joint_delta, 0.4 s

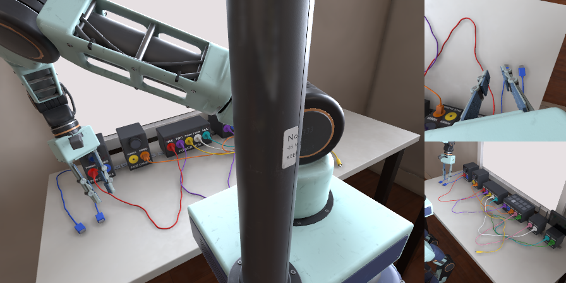R joints -67 58 -46 85 41 71 163, 418 313 867, -22 -12 -97, -46 89 -1, 34. Torso joints 366. Base. Camera -217 245 1303, 79 -36 -50, -46 -88 -10

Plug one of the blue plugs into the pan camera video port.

R407628319512740612600500 T501 B500500500
